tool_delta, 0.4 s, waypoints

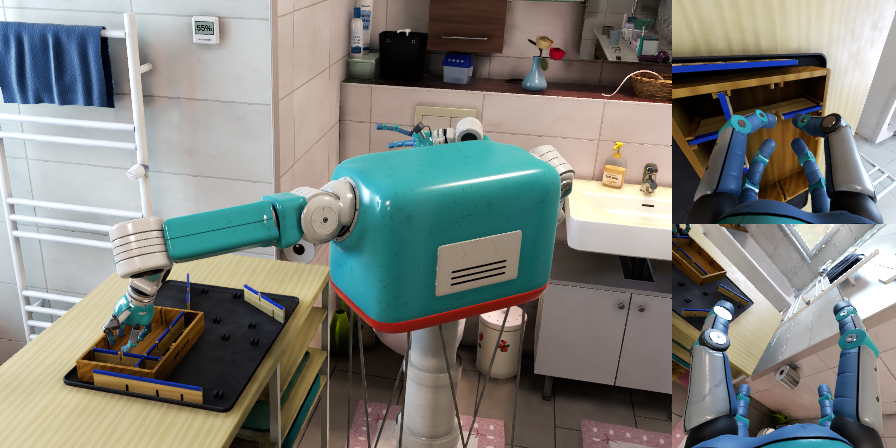R 140 554 1820, -93 30 20, 21 -1 98, 126, tips 0 -73 123, 72 0 123, 0 72 123, -72 0 123. L -460 865 1403, -40 91 12, -82 -29 -50, 31, tips 0 21 123, 21 0 123, 0 -23 124, -21 0 123. Base. Camera 1754, 1 38 92, 100 -1 0

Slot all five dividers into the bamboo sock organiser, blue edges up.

R500500500 L449466482509500524499t500500500i501500500m500501500r499500500
